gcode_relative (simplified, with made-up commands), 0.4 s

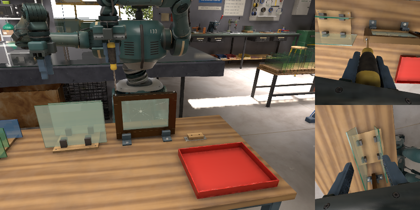R 373 -386 1072, 0 0 -100, -100 1 0, 57. L 393 -139 1123, -2 1 -100, 18 98 1, 29. Base. Camera 1179 -109 1279, -90 16 -41, 18 98 1

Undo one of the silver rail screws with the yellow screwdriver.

T2 G91 G1 X-0.3 Y1.3 Z2.5 A-0.7 B-0.1 C41.2 S1.2
